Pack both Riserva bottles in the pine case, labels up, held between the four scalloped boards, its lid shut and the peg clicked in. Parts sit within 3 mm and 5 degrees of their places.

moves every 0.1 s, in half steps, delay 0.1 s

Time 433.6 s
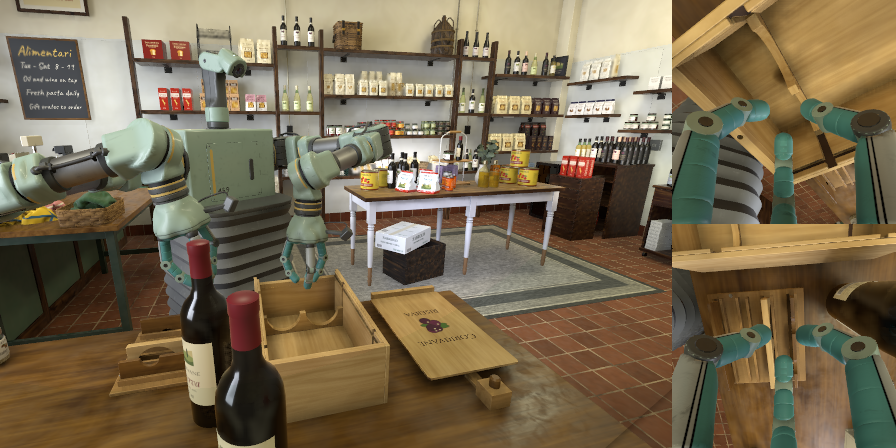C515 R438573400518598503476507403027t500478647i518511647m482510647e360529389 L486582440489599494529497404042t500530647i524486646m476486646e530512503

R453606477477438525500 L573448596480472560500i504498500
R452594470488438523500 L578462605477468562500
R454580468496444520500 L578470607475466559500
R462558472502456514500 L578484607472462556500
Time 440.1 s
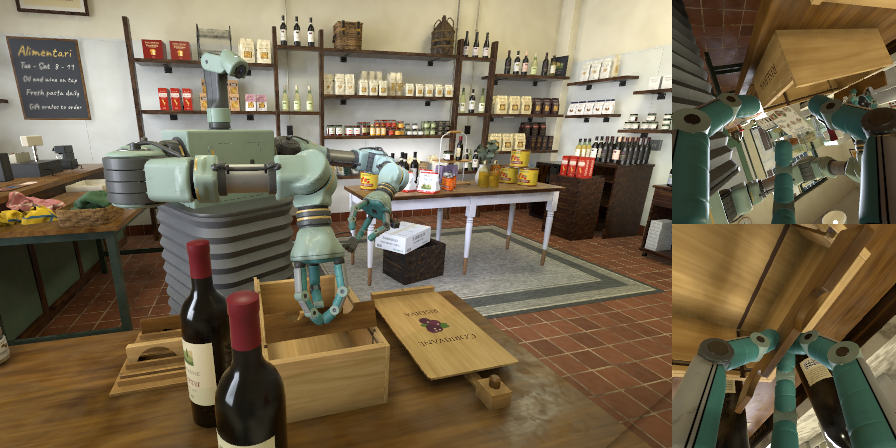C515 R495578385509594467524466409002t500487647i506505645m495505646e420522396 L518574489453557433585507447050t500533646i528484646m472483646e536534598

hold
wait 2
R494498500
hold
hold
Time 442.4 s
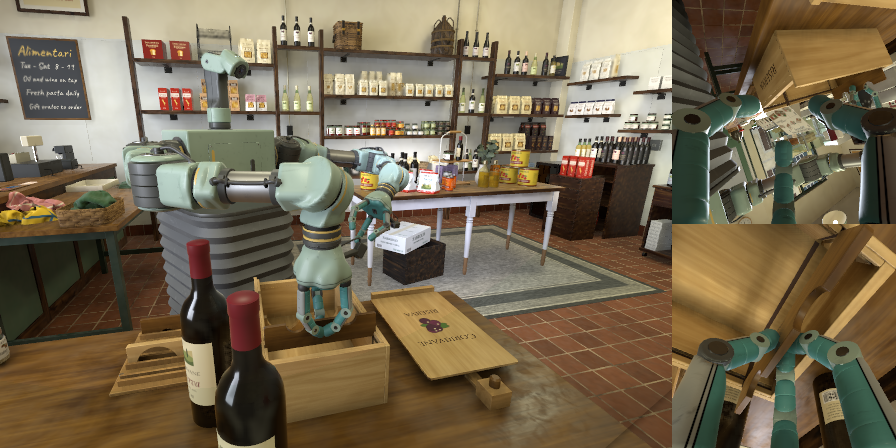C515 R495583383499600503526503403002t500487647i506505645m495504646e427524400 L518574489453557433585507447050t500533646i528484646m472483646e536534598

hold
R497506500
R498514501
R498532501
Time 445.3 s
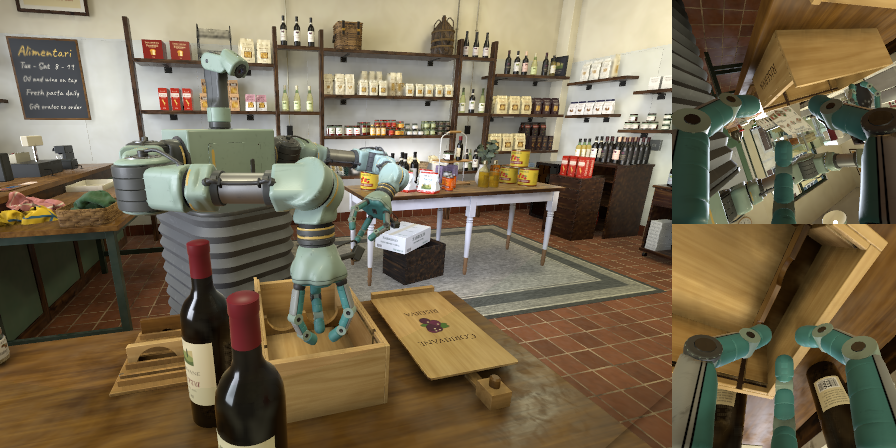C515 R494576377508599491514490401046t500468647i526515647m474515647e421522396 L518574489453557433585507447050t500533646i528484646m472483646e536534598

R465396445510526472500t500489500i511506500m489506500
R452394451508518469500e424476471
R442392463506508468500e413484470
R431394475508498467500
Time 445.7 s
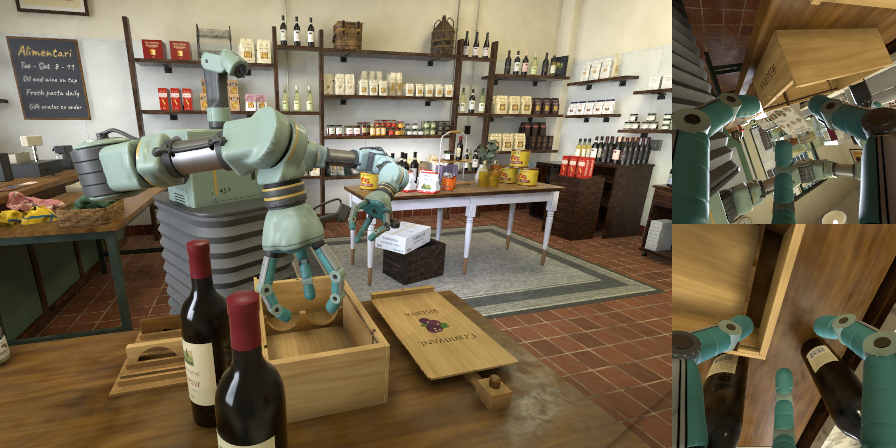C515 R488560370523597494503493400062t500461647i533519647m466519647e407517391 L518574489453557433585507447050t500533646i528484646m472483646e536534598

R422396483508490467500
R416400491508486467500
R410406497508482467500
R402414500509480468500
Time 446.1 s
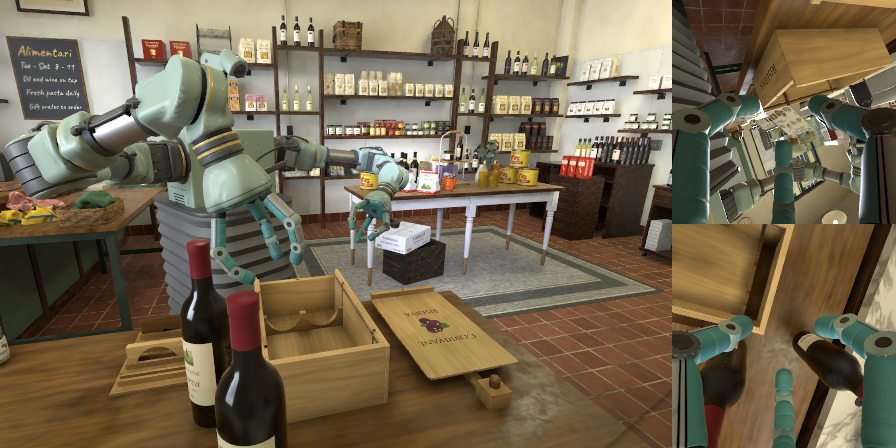C515 R475543368543590501509496400062t500461647i534519647m466520647e387515387 L518574489453557433585507447050t500533646i528484646m472483646e536534598

R397426500509478468500
R389446501508480469500
R387468501509482471500
R385500499509488474500
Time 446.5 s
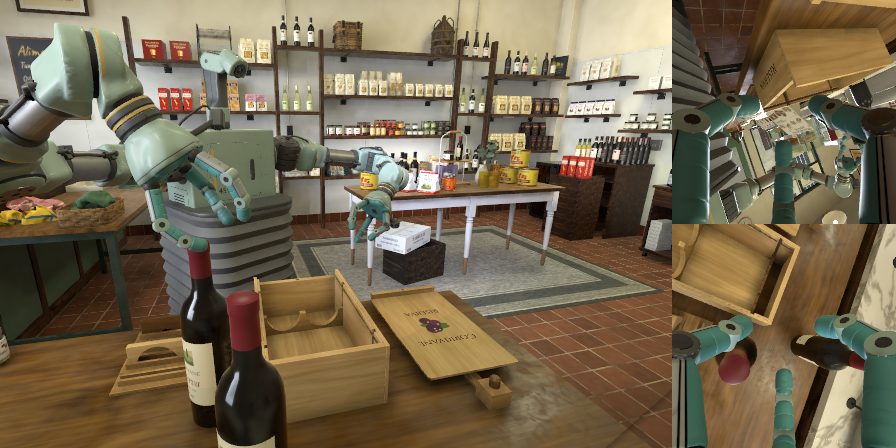C515 R457532368558580511520498402062t500461647i534519647m466520646e366518388 L518574489453557433585507447050t500533646i528484646m472483646e536534598

R391526497509496476500
R405546495505502482500
R424552495505506488500
R448544495503506492500
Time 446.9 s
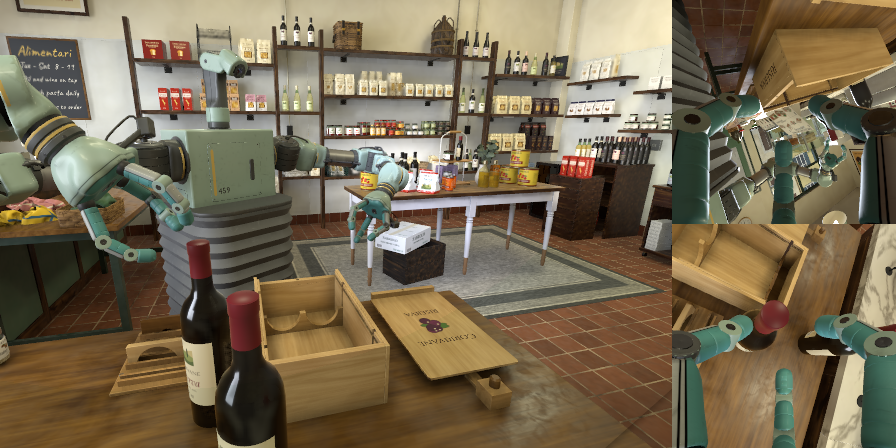C515 R440539367568572514521500402062t500461647i534519647m466520646e346525393 L518574489453557433585507447050t500533646i528484646m472483646e536534598

R468530496
R486516499500502497500
hold
R497500503
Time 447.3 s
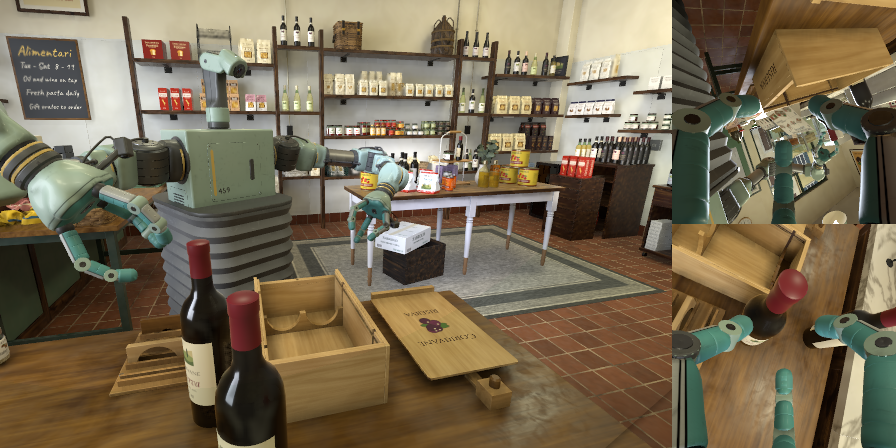C515 R436543366570570513519500402062t500461647i534519647m466520646e341526396 L518574489453557433585507447050t500533646i528484646m472483646e536534598

hold
hold
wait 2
R501498504 L498498501
R504498505
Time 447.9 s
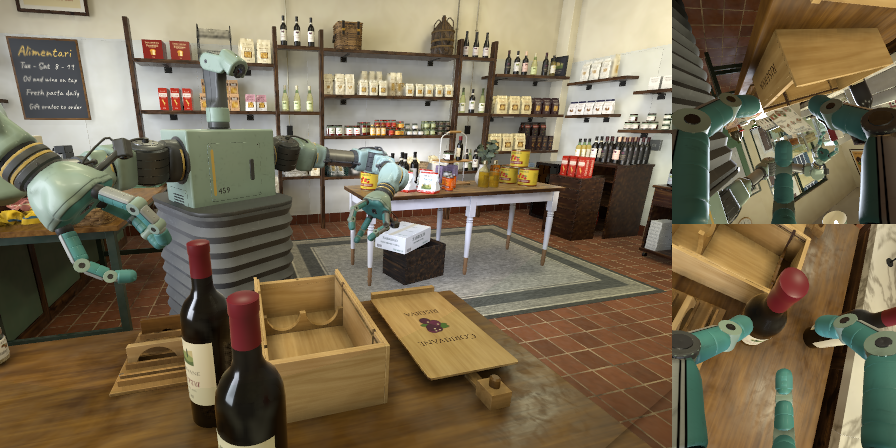C515 R436543366570571513519500402062t500461647i534519647m466520646e341526396 L518574489453557433585507447050t500533646i528484646m472483646e536534598

hold
hold
hold
hold
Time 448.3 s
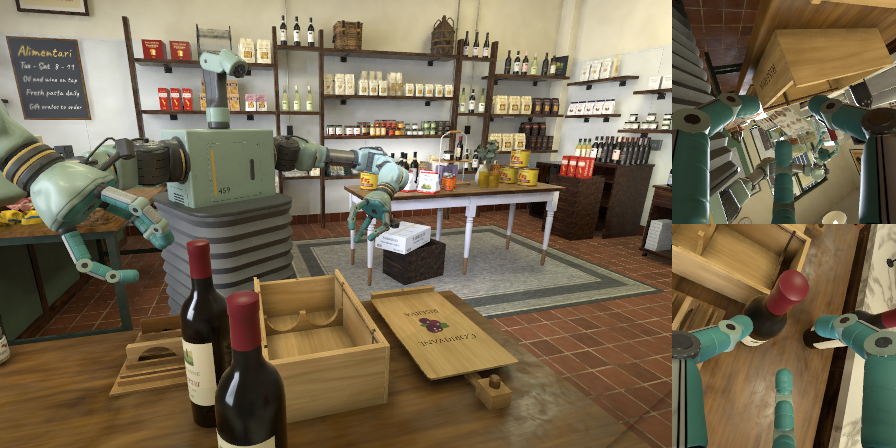C515 R437543367570571513519500402062t500461647i534519647m466520646e341526396 L518574489453557433585507447050t500533646i528484646m472483646e536534598

R503502503 L496500493501504502500
R510510505 L493504482504510505500t500496500i497502500m503502500
R524524509 L486506459509520508500i496502500
R535534509500502500500 L480508438515530511500t500496500i496502500m503502500
R543542510 L475508410518538508500t500496500i496502500m503502500
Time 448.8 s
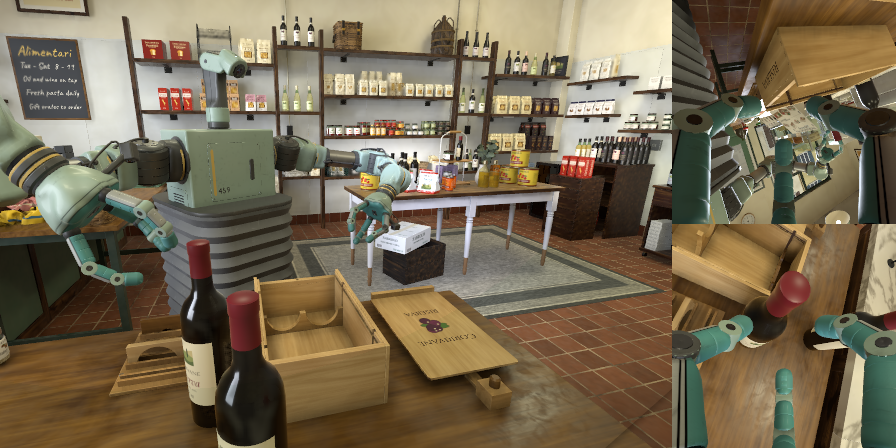C515 R439546368570571513519500402062t500461647i534519647m466520646e342528395 L516575484447558438580511441043t500529646i525485646m474485646e541537588

R546546510 L470504396521542509500t500496500i496502500m503502500
R542540511 L465502387522542507500t500496500i496502500m503502500
R530532511t500505500i496498500m503498500 L461502388524536509500t500496500i496502500m503502500
R521520509500500500500m504498500 L459504398523528512500t500496500i496502500m503502500
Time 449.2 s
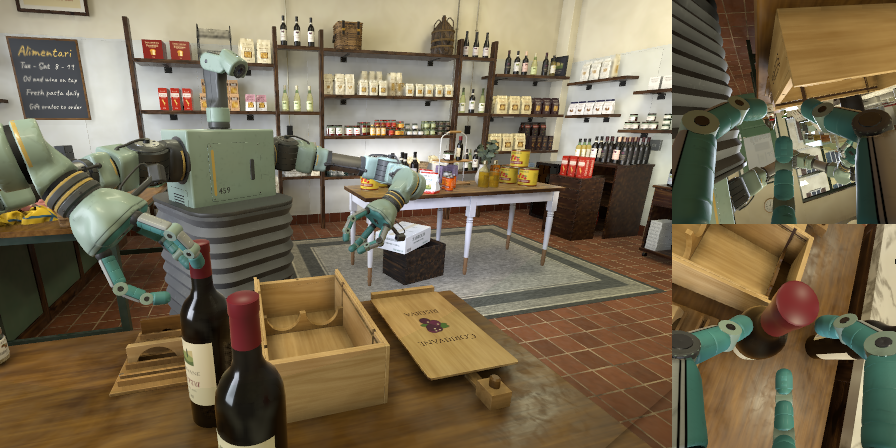C515 R447553369570571513518500402062t500461647i534519647m466520646e346531393 L511577467431561461562524426034t500524646i521488646m478487646e546539556

R511512506t500506500i496498500m504498500 L462506414523520514500t500496500i496503500m503502500
Rt500506500i496498500m504498500 L472504437517510514500t500496500i496503500m503502500
Rt500501500i496498500m504498500 L480504459512504511500t500496500i496503500m504502500
R503498503i496497500m504498500 L489502481507500508500t500496500i496502500
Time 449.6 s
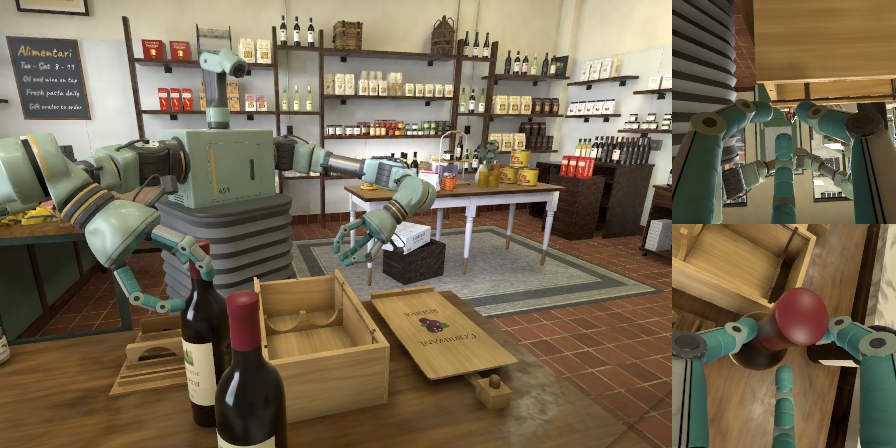C515 R449556369570571513518500402051t500467647i529517647m471517646e347532393 L505578452422559478551538423024t500519646i516491646m481489646e543540535

Ri496497500m504498500 Lt500496500i496502500m504502500
R503498503i496498500m504497500 Lt500496500i496502500m504502500
Ri496498500m504497500 Lt500496500i496502500m504502500
Ri496498500m504497500 Lt500496500i496503500m504502500
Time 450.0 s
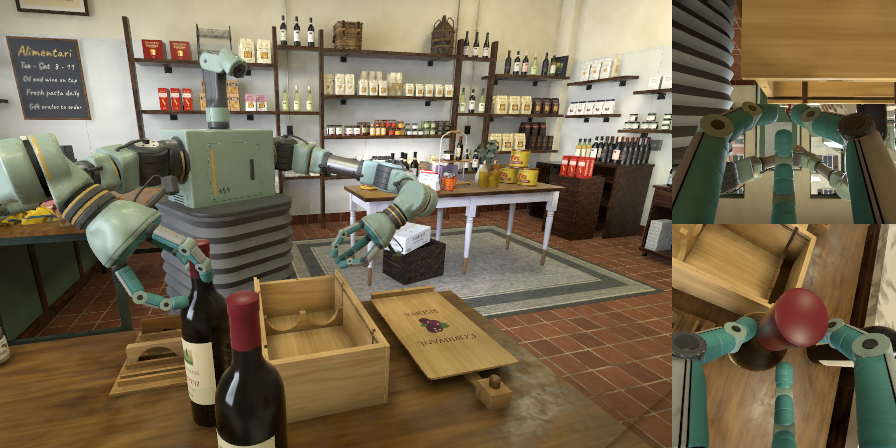C515 R450556369569571513518500402044t500465647i524514647m476514646e348532393 L504578451421557479550541424014t500514646i512493647m485491646e543540533

Ri496498500m504498500 Lt500496500i496503500m504502500
Ri496498500m504498500 Lt500496500i495503500m504503500
Ri496498500m504498500 Lt500496500i495502500m504503500
Ri496497500m504498500 Lt500496500i496502500m504503500
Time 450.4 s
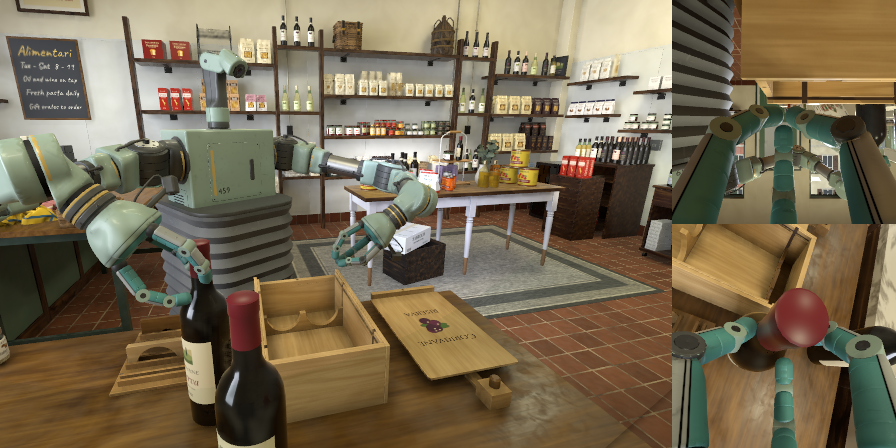C515 R450556369569571513518500402037t500465647i519511647m480511647e348532393 L504578451421557479550541424003t500509646i507496647m490494647e543540533

Ri496497500m504498500 Lt500495500m504502500
Ri496497500m504498500 Lm505503500
Ri495498500m504497500 Lt500497498i495504497m504502498
Ri495498500m504497500 Lt500495497i492505495m506504496
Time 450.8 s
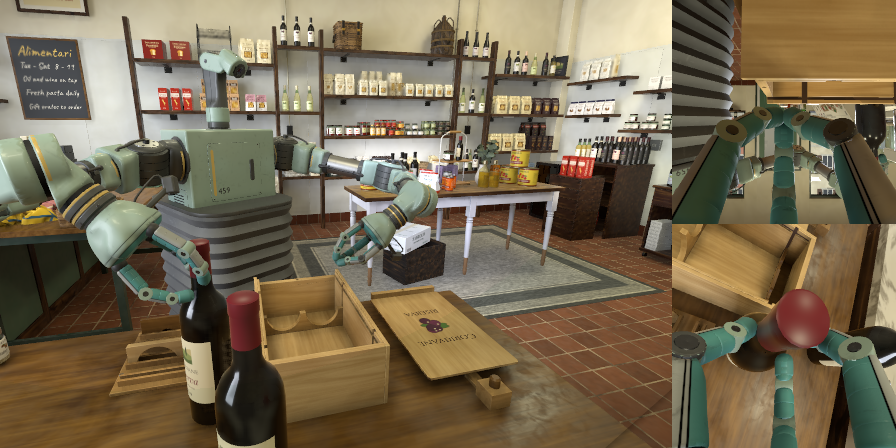C515 R450556369569571513518500402030t500465647i515508647m485509647e348532393 L504579451421557479550541424000t500507648i507496648m493496648e543540534

Ri495498500m504497500 Lt500494497
Ri495497500m505497500 Li493504496m506503497
Ri495497500m505497500
Rt500502499i495496499m505497499
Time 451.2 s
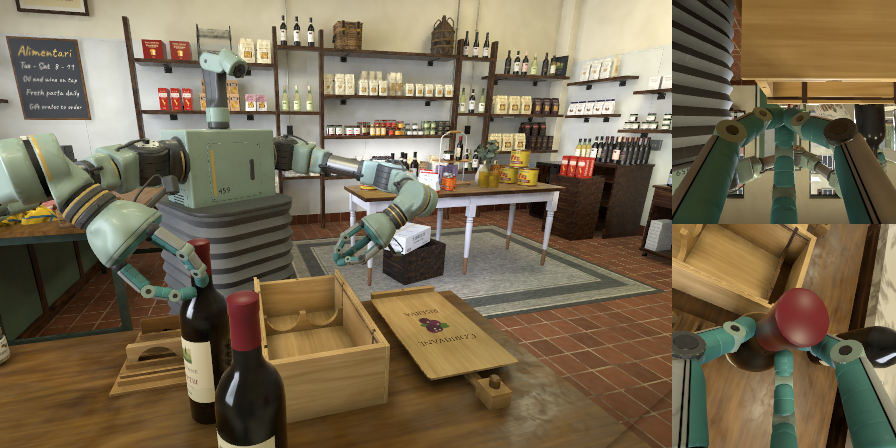C515 R450556369570571513518500402024t500464647i509506647m489506647e348532393 L504578451421557479550541424000t500507647i506496648m493496647e543540534

Ri500499499m505497499
Ri498498499m502499499 Lt500496498
Rt500516496i485491490m513492491
Rt500527490i472484477m525485479
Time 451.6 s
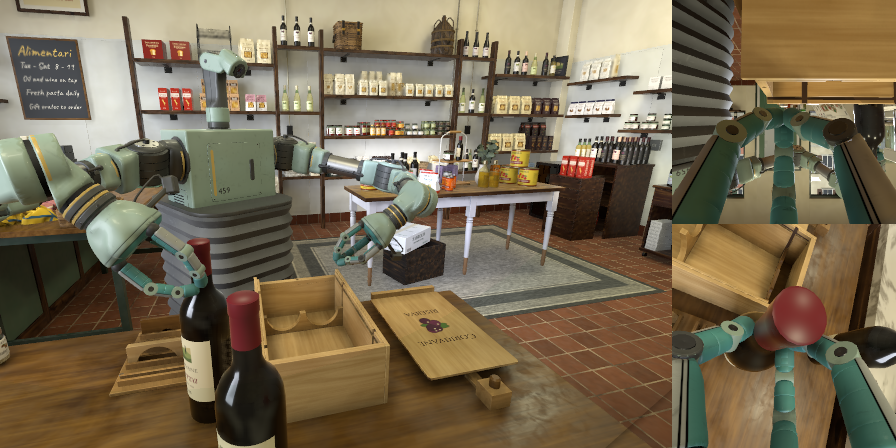C515 R450556369569571513518500402019t500464647i507504647m494505646e348532393 L504578451421557479550541424000t500507647i506496648m493496647e543540534

R500496503t500535484i466480466m531480469 Li494504496m505503497
R500492503m531480469
R500486503t500532485m530481470
R500470503t500532486
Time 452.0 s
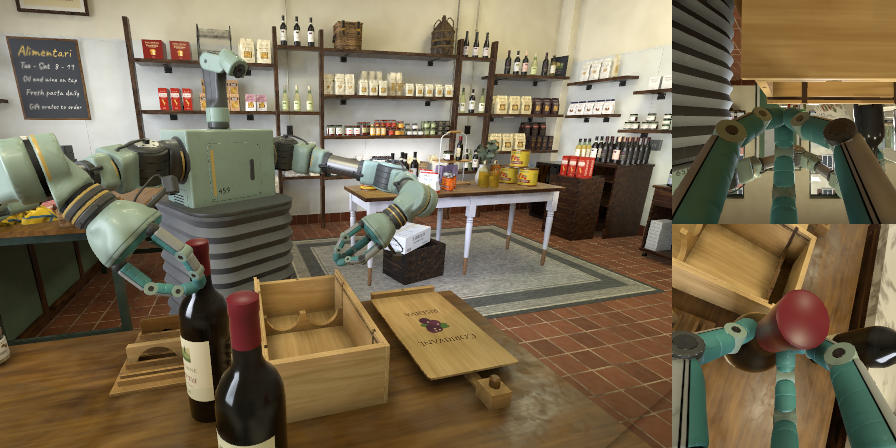C515 R449556369569571513518500402015t500466646i506505646m496504645e348532393 L504579451421557479550541424000t500507647i506496647m493496647e543540534

R501450504
R501424507499506498500 Li494503496
R496402511502514499500
R495396518502526499500 Lt500496497i494503497
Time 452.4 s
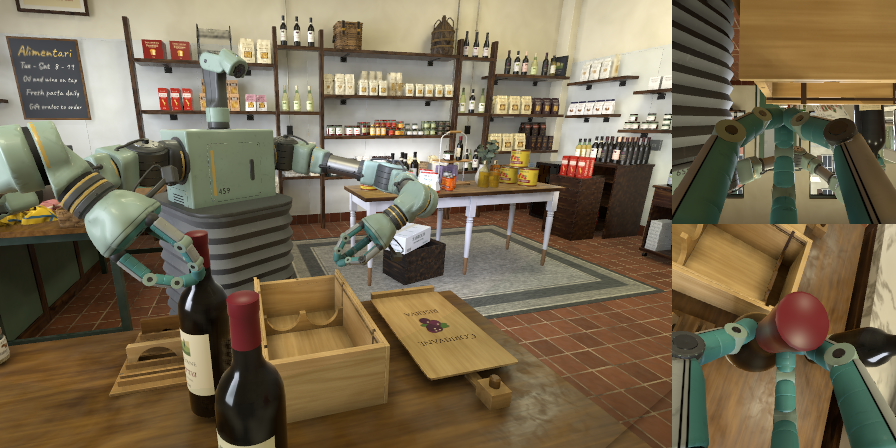C515 R450549369569571511517500401015t500466646i505505646m496504645e349529392 L504579450421557479550541424000t500507647i506496647m493496647e543540534

R494398524502536499500
R497406530502546499500 Lt500497498
R501412534502552499500
R504418541502554499500
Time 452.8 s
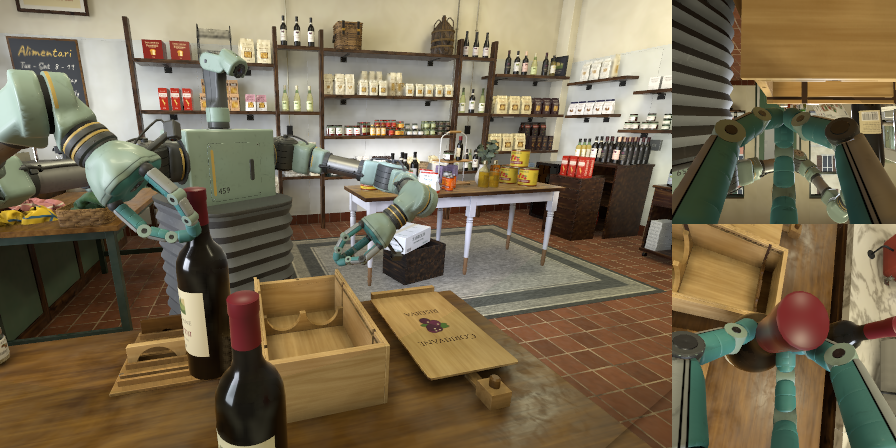C515 R449533372570571496494500400015t500466646i505505646m496504645e348523392 L504578451421557479550541424000t500507647i506496647m493496647e543540534

R508426549502554499500
R512432556502554499500
R513440560502554499500i467479467
R517448568502554499500
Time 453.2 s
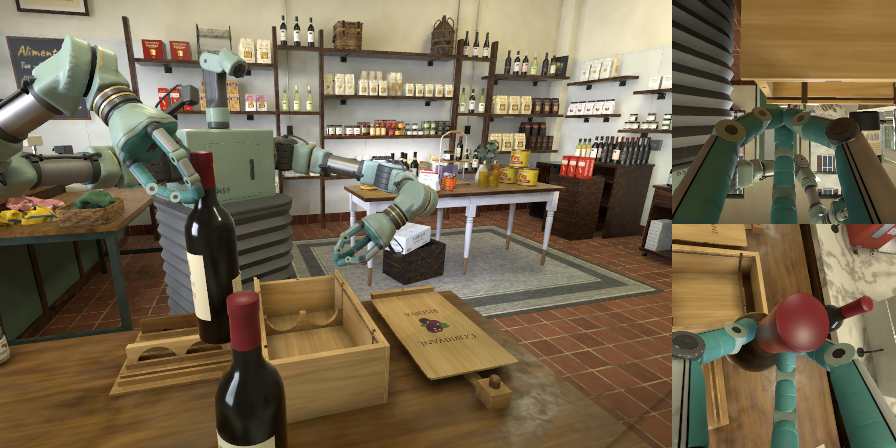C515 R451521380564571471459500409015t500466646i505505646m496504645e354516391 L504579451421557479550541424000t500507647i506496647m493496647e543540534

R520454575502556499500
R524462582502556499500
R527468588500554500500
R529474594500554500500e614394518
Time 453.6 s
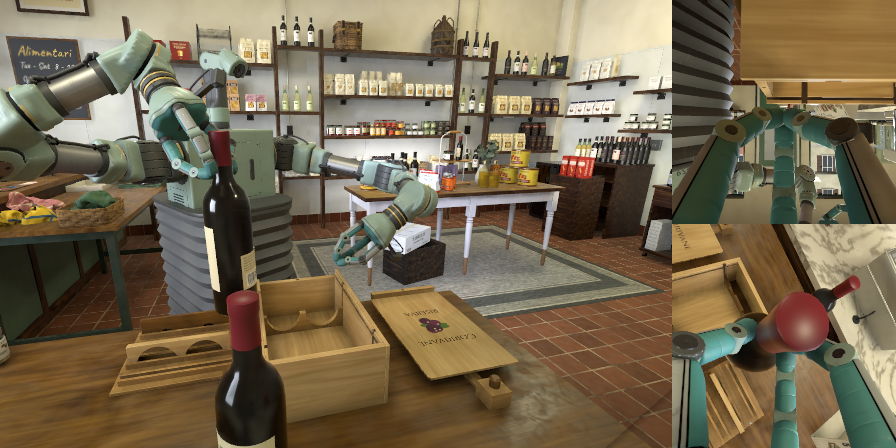C515 R455516391553572454434500425015t500466646i505505646m496504645e371503390 L504579451421557479550541424000t500507647i506496647m493496647e543540534

R530480598500554497500e618382535
R531486603500554497500e621376554
R531492606500554497500e626378571
R530498607499554498500e629386587
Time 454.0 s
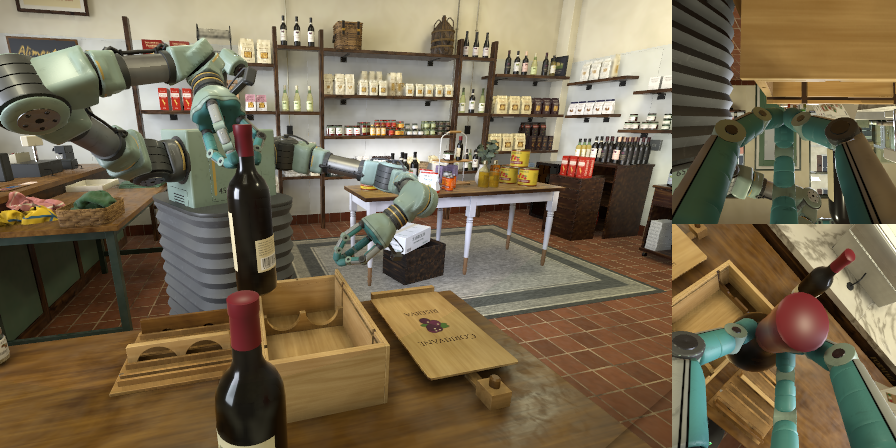C515 R460515407535572440414500449015t500466646i505505646m495504645e392482398 L504579451421557479550541424000t500507647i506496647m493496647e543540534

R530504607499556498500e628400601
R527510607500556497500e626418608
R524516604500554497500e619440609
R519518595500550497500e604458601
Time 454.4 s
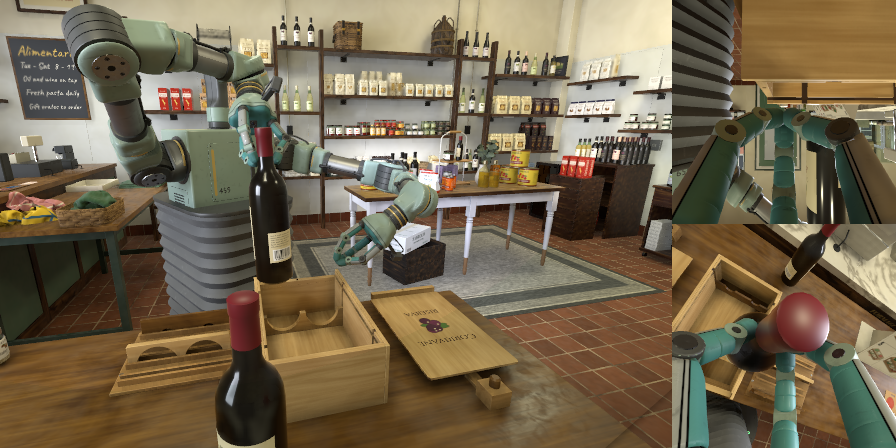C515 R466518427510571430401499484015t500466646i505505646m495504645e414466416 L504579451421557479550541424000t500507647i506496647m493496647e543540534

R514520583500544497500e588474588
R509514562500534497500e562486565
R503508540500524497500e540494542
R497500521e518498521 Li495502497
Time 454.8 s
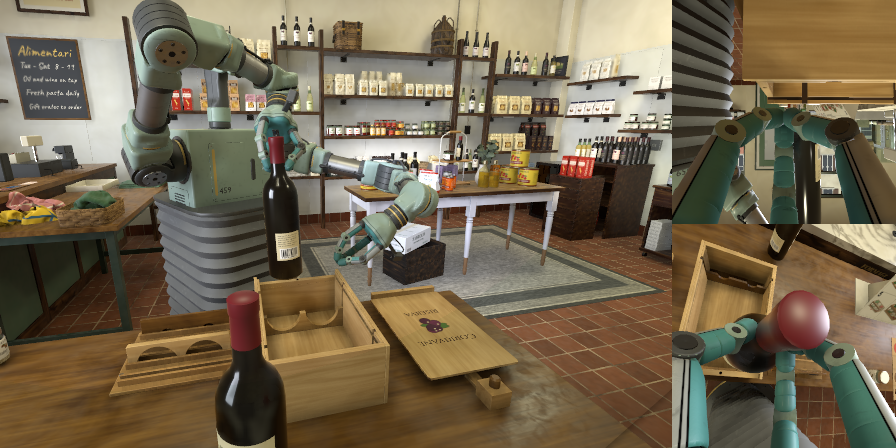C515 R468522439495571430400499507015t500466646i505505646m495504645e426462429 L504579451421557479550541424000t500507647i506496647m493496647e543540534

Re507500508 Lt500497498
hold
hold
hold
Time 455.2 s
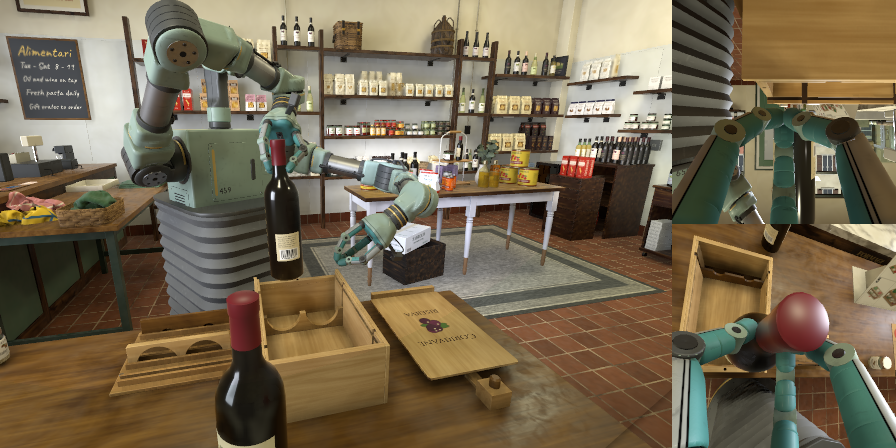C515 R468522439493571430400500509015t500466646i505505646m495504645e427462430 L504579451421557479550541424000t500507646i506496647m493496647e543540534

hold
hold
R496492501
R494492500
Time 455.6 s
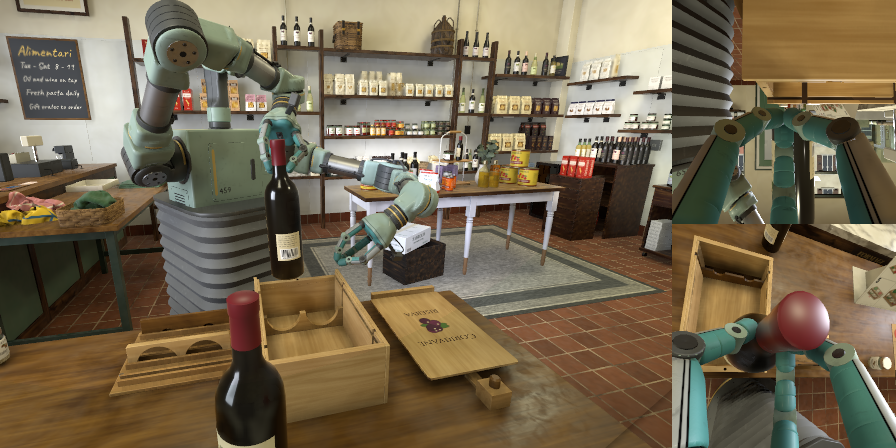C515 R468522440493571430400499509015t500466646i505505646m495504645e427462430 L504579451421557479550541424000t500507646i506496647m493496647e543540534

hold
hold
Lm504503497
R495492504
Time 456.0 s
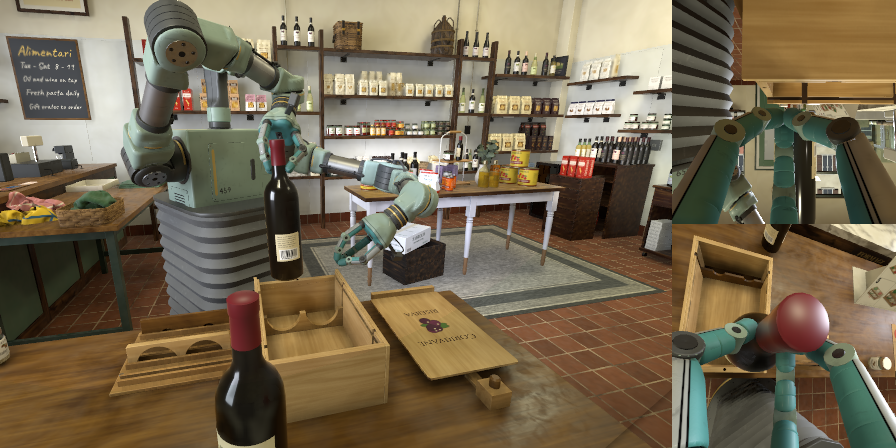C515 R468522439493571430400499509015t500466646i505505646m495504645e427462429 L504579451421557479550541424000t500507646i506496647m493496647e543540534

hold
R495496504 L496498501
R494504502e504502502 L497504500
R493520504499500498500e510506502 L497512500
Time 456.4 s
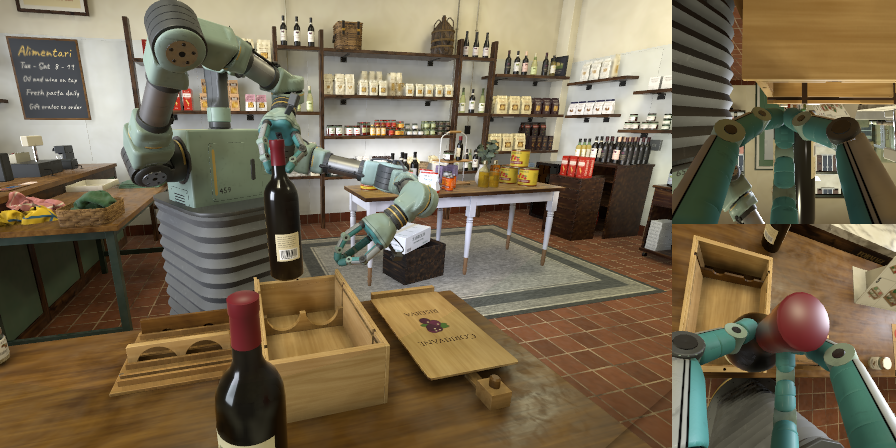C515 R467523439493571430400499509015t500466646i505505646m495504645e427462429 L504579451421557479550541424000t500507646i506496647m493496646e543540534

R490540504497500500500e520518499 L497520500
R487558506498500501500e532534491 L497526503
R487570506498500501500e541550486 L497530503
R490574506e543556486 L497528503
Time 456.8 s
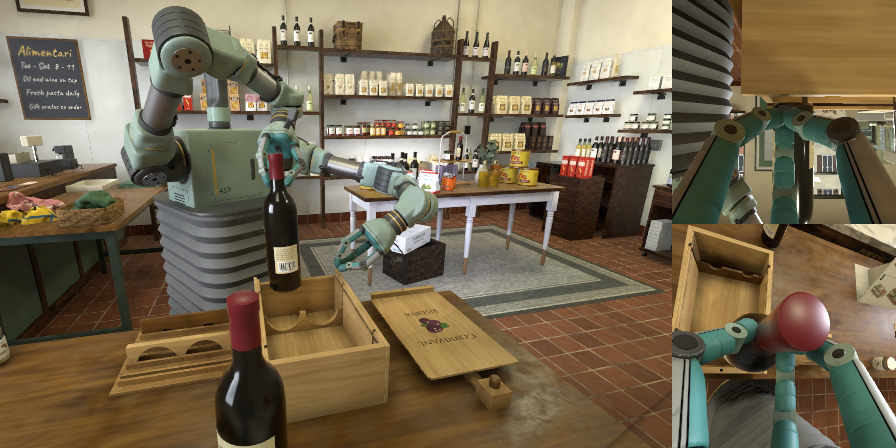C515 R466533440492570429400498509015t500466646i505505646m495504645e432467428 L504583451421557479550541424000t500507646i506496647m493496646e542543533

R492576507e543560486 L496522501
R494568505500500500500e538556488 L496514501
R497556503e530548489 L497514503t500487493i482511487m518511488
R501538492501500502500e515534487 L497514503t500477485i471518474m530518475
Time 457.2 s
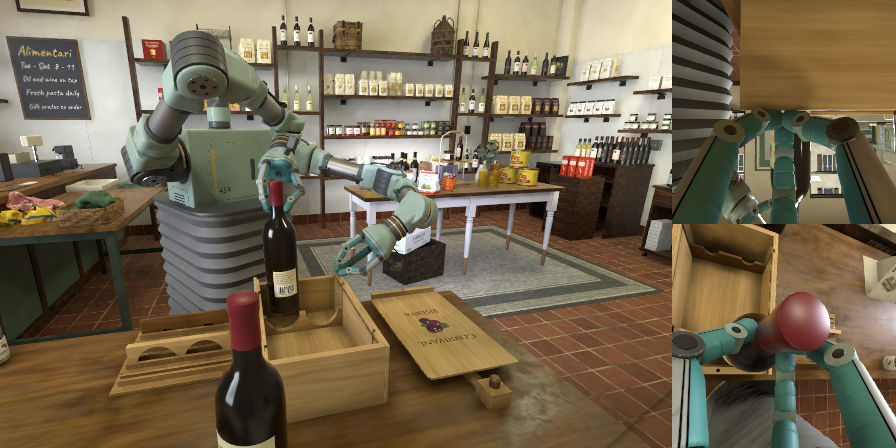C515 R465546440492570429400497509015t500466646i505505646m495504645e439477426 L504586450420557478550541423000t500505645i505494647m493496646e542544533

R506522476501500504500e500520482 Lt500473480i466522465m535521466
R511508461502500506500e485510476 Li466522465
R515498444502498509500e474502473
R520494432504496510500e468498469
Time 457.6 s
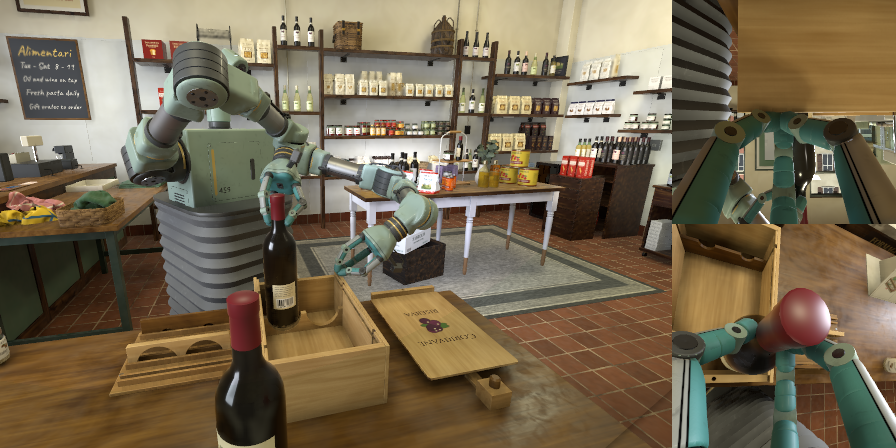C515 R468550433488571431401492508015t500466646i505505646m496504645e438480422 L504586450420557478550541423000t500503644i503494646m493496646e542544533

R521498423505496512500e468500469 Li466523466
R521502421505496512500 Lt500474482m535520467
R520508422504496510500
R518512423504494510500 Li466524465
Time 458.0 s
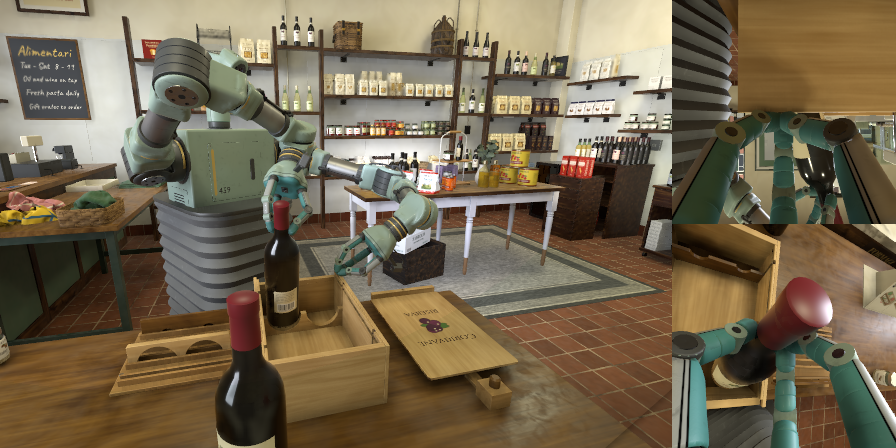C515 R471551420485572433401485506015t500466646i505505646m496504645e432480417 L504586450420557478550541424000t500502644i503494647m493495646e542544533

R519518425504492510500 Lt500474481
R518522426502492511500 L495510507
R519526428501492510500
R516532430502492509500
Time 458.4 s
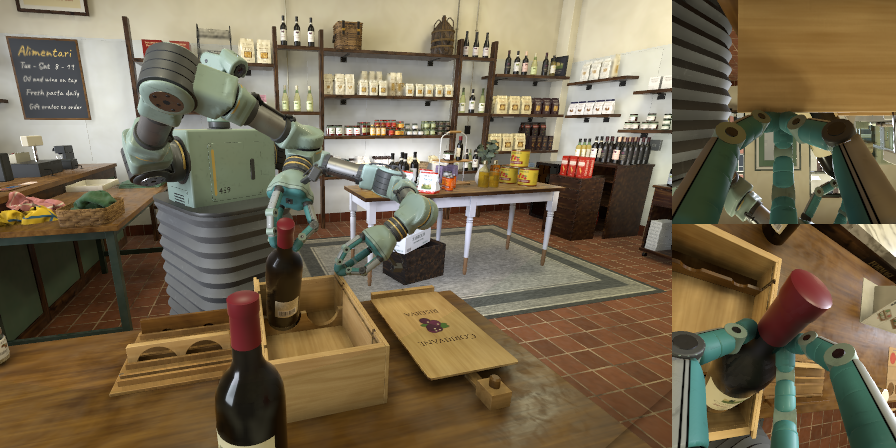C515 R475555407483573434402478502015t500466646i505505646m496504645e430483413 L504586450421557478550541424000t500502644i503493647m493495646e542544533

R514536434502492509500
R513538441504492507500
R512538447504492507500
R510540454508492506500
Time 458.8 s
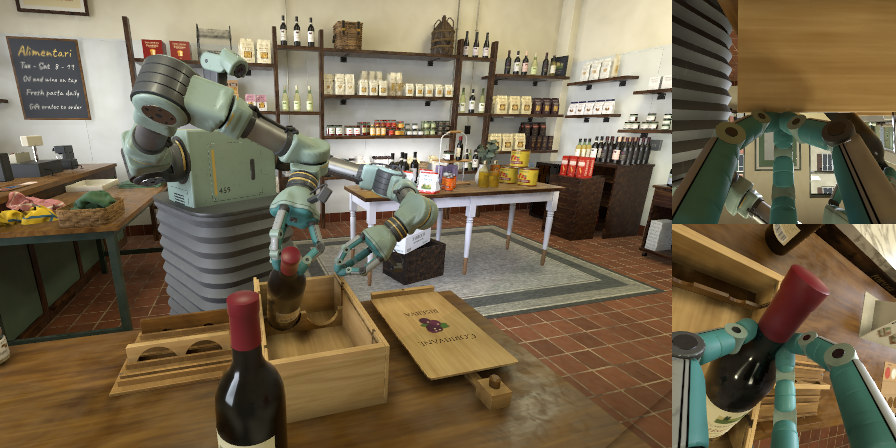C515 R478562396482574435404474497015t500466646i505505646m496504645e429489409 L504586450420557478550541424000t500502644i503493647m493495646e542544533

R508544461512494508500
R506546471518496508500
R504548480522496507500
R502550487527498506500e497562476
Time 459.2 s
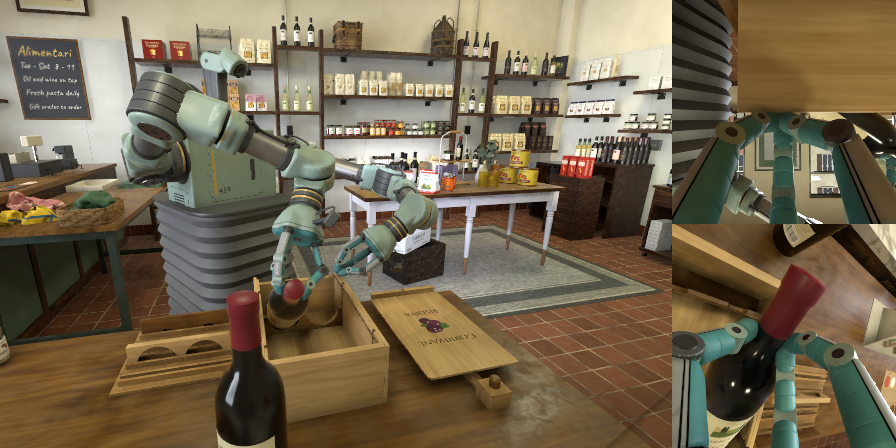C515 R479571389479579442405469492015t500466646i505504646m495504645e429496406 L504586450420557478550541424000t500502644i503493647m493495646e542544533

R503544492527498506500
R500536494522500504500
R499526498517498504500 L495510507502502499500
R498516504
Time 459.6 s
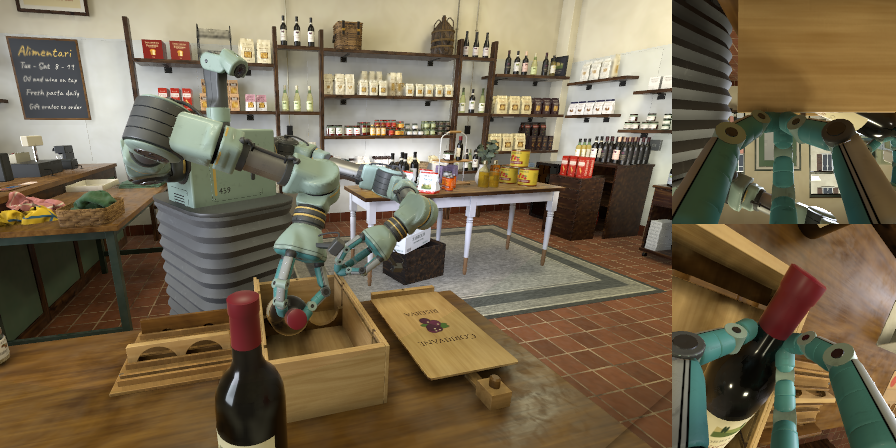C515 R479579387477586454406468487015t500466646i505504646m496504645e427504402 L504586450420557478550541423000t500502644i503493647m493495646e542544533

R498504507506500500500
hold
R498496507
hold
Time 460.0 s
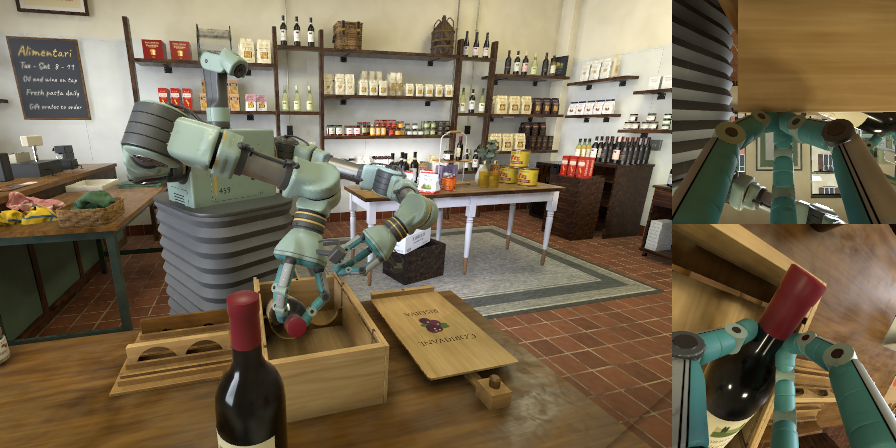C515 R479580388477587456406468486015t500466646i505504646m495504645e427505402 L504586450420557479549541423000t500502644i503493647m493495646e542544533

hold
R499500508503500503500
R499506508505502506500
R501520510509504513500
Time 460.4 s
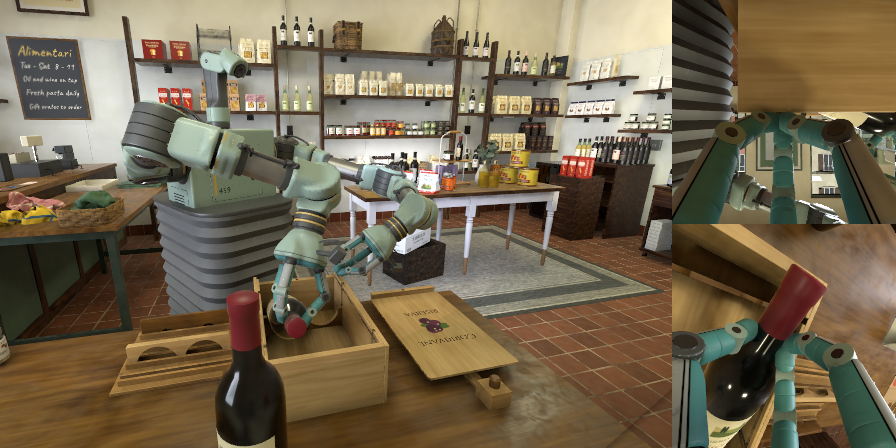C515 R479581388475587458407466486015t500466646i505504646m495504645e428505402 L504586450420557479549541423000t500502644i503493647m493495646e542544533

R504532510513506518500
R504540507518506521500
R504546505523504520500
R503548503524504519500
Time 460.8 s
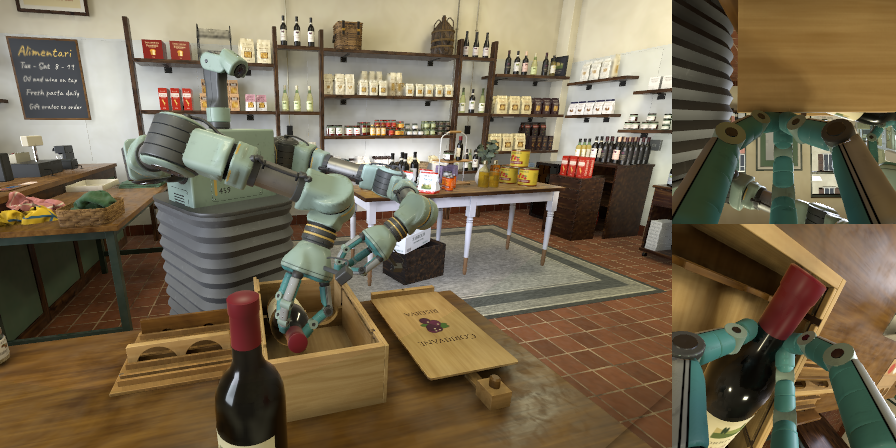C515 R480589388463587469411457485014t500466646i505504646m496504645e435511406 L504586451420557479549541423000t500502644i503493647m493495646e542544533

R501548502524502516500
R501544502523502512500
R501538502524500509500
R500530503518500505500
